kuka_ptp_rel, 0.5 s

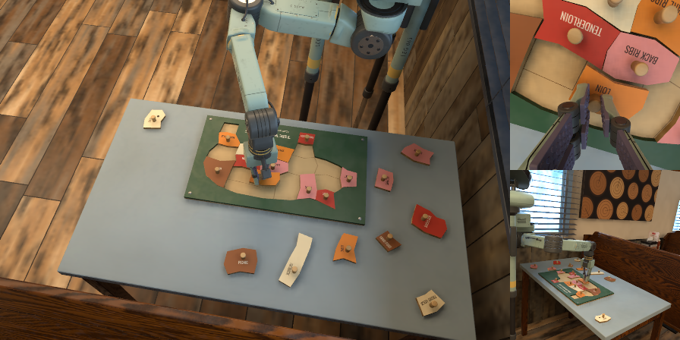R joints 93 99 -96 115 -85 81 1, 588 -258 53, 0 0 -100, -35 94 0, 12. Torso joints 606. Base. Camera 1175 -182 1069, -51 -8 -86, -16 99 0

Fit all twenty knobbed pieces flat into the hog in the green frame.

PTP_REL {A1 -0.11, A2 -0.48, A3 -0.76, A4 -0.01, A5 -0.74, A6 -0.47, A7 0.11}
GRIP(7.4)
